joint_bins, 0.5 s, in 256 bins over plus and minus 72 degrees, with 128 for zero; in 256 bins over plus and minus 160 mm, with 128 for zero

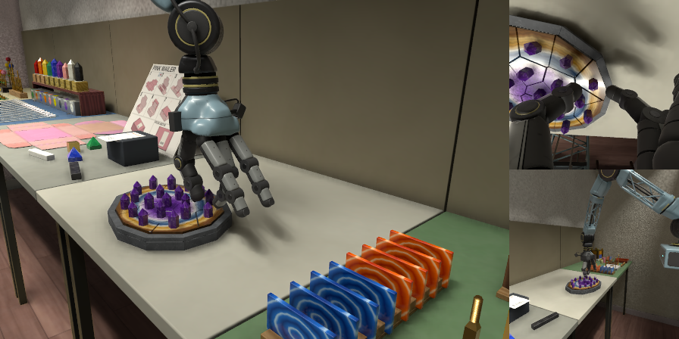R joints -15 50 -29 110 42 30 43, 673 -96 925, 1 -5 -100, 7 -100 5, 34, tips 0 -30 176, 30 115 165, 0 28 178, -30 117 164. Torso joints 646. Base. Camera 279 -646 1171, 65 70 -29, 74 -68 1

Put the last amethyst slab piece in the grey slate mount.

119 116 115 129 119 141 135 59 128 128 128 128 132 125 128 128 128 128 130 126 128 128 128 128
